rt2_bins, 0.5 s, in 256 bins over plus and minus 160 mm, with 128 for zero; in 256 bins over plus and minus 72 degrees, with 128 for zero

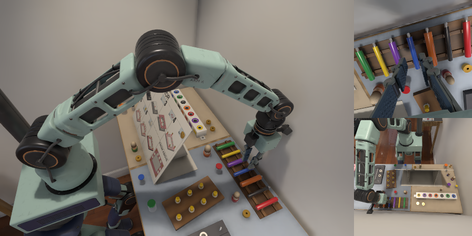R 625 -132 97, 0 0 -100, 0 -100 0, 27. Base. Camera 226 -401 714, 26 67 -70, 93 -37 0

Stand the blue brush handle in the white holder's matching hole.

0 121 127 93 128 128 128 205 128 128 128
